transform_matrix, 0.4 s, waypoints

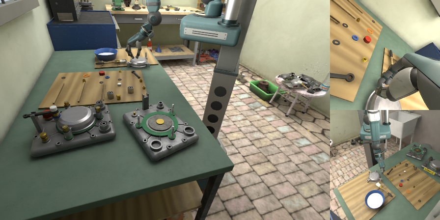R 420 93 886, 1 -6 -100, 96 29 -1, 12, tips 15 36 125, 21 58 126, 4 68 126. Base. Camera -83 996 1251, 25 -77 -59, -94 -35 6
matrix: -0.293 0.956 0.008 0.420 0.955 0.293 -0.057 0.093 -0.057 -0.009 -0.998 0.886; gripper: 0.012; thumb: 0.015 0.036 0.125; index: 0.021 0.058 0.126; middle: 0.004 0.068 0.126
base: 0.000 0.000 0.000

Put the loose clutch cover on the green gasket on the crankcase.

matrix: -0.292 0.956 0.008 0.420 0.955 0.292 -0.057 0.093 -0.057 -0.009 -0.998 0.886; gripper: 0.000; thumb: 0.015 0.043 0.125; index: 0.021 0.050 0.126; middle: 0.004 0.059 0.126
